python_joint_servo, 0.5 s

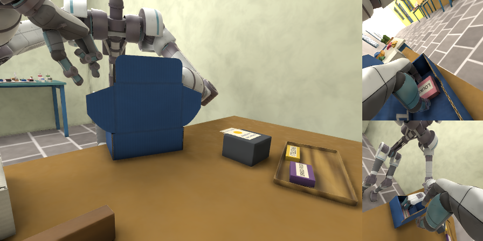R joints 87 33 -46 73 116 -107 -94, 731 -157 257, -6 34 -94, -70 66 28, 23, tips 21 28 153, 22 88 155, 9 55 93. L joints 61 30 -50 106 62 -70 -37, 633 -25 34, 15 0 -99, -5 100 0, 33, tips 21 -21 153, 22 -95 155, 9 -56 78. Torso joints 467. Base. Camera 1323 -150 276, -89 40 -24, 40 92 4
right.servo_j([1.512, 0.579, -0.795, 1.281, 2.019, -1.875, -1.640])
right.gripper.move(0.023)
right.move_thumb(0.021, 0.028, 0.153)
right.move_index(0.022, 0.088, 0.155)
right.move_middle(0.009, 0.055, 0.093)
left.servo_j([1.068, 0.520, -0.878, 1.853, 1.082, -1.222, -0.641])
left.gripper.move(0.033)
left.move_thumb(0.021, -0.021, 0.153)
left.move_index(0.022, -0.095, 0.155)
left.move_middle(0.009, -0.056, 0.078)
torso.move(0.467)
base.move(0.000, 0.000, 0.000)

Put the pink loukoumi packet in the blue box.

left.servo_j([1.063, 0.521, -0.879, 1.852, 1.078, -1.215, -0.645])
left.gripper.move(0.037)
left.move_thumb(0.021, -0.019, 0.153)
left.move_index(0.022, -0.097, 0.155)
